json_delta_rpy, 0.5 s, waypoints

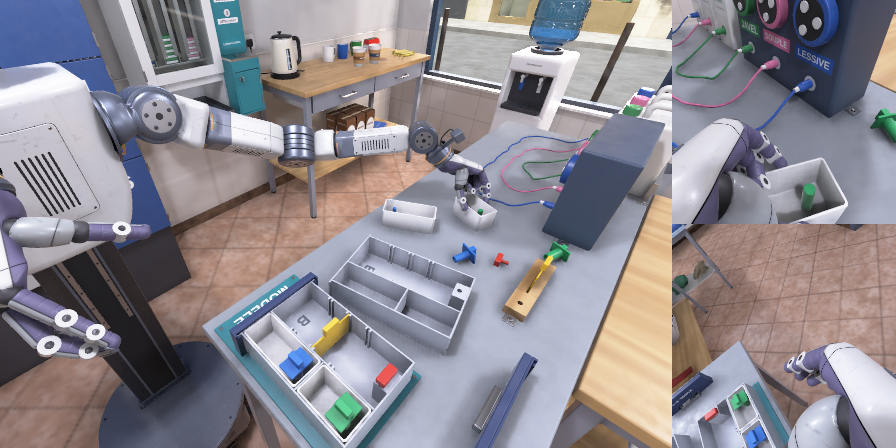R 433 44 1171, 39 73 -56, 67 -64 -36, 96, tips 15 -12 123, 21 106 124, 4 106 125, -13 107 122, -28 104 102. L 511 791 935, 55 -21 -81, -36 -93 0, 35, tips 15 -11 125, 15 -80 126, 6 -44 74, -10 -40 65, -22 -39 59. Base. Camera 744 38 1424, -55 56 -62, 71 70 -1

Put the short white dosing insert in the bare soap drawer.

{"right": {"position": {"x": -0.1, "y": 0.1, "z": 0.0}}, "left": {"position": {"x": 0.4, "y": -1.9, "z": 14.6}, "grip": 0.20, "thumb": {"thumb_x": 1.3, "thumb_y": -13.9, "thumb_z": -1.2}, "index": {"index_x": 1.3, "index_y": 12.5, "index_z": -1.1}, "middle": {"middle_x": 0.0, "middle_y": 0.0, "middle_z": -5.2}, "ring": {"ring_x": 0.1, "ring_y": 0.1, "ring_z": -5.2}, "little": {"little_x": 0.7, "little_y": -0.6, "little_z": -4.9}}, "base": {"forward": 0.0, "left": -0.1, "turn_left": 0.0}}
